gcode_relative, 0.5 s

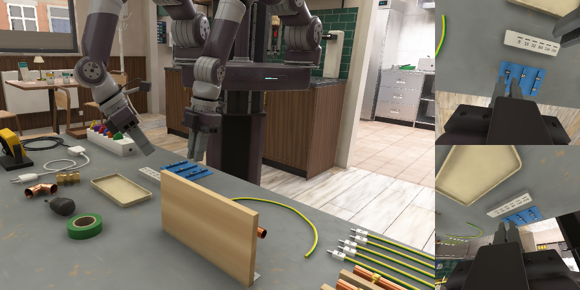R 395 -293 87, -6 55 -84, -96 -25 -9, 10. L 368 -172 60, 5 -15 -99, -72 -69 7, 14. Camera 1161 -174 336, -95 7 -30, 7 100 3

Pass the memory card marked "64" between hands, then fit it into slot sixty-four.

T2 G91 G1 X-3.1 Y-8.3 Z-20.1 A2.3 B-1.7 C-1.2 S13.9
